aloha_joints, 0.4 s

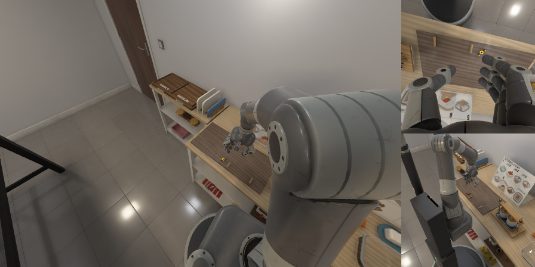R joints -67 18 -39 120 1 55 -86, 432 241 199, 0 0 -100, -1 100 0, 54, tips 0 -40 175, 30 38 178, 0 38 178, -30 38 178. Torso joints 834. Base. Camera 2 198 836, 51 34 -79, 55 -83 0
[-1.173, 0.321, -0.674, 2.089, 0.014, 0.958, -1.497, 0.36, 0.000, -0.040, 0.175, 0.030, 0.038, 0.178, 0.000, 0.038, 0.178, -0.030, 0.038, 0.178, 0.834, 0.000, 0.000, 0.000]

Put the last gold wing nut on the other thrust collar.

[-1.120, 0.425, -0.558, 2.055, 0.100, 0.873, -1.752, 0.36, 0.000, -0.041, 0.175, 0.030, 0.038, 0.177, 0.000, 0.038, 0.178, -0.030, 0.038, 0.178, 0.833, 0.000, 0.000, 0.000]
